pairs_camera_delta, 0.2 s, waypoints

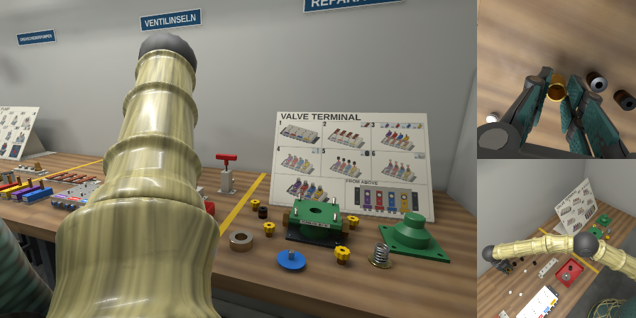R -312 6 990, 1 97 25, 97 6 -25, 23. Base. Camera 321, -1 -96 -26

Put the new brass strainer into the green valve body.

position x=+4 y=-35 z=-20 rotation rx=+0.4 ry=-1.5 rz=-0.1 grip=-6 | base forward=+0 left=+0 turn_left=+0.0
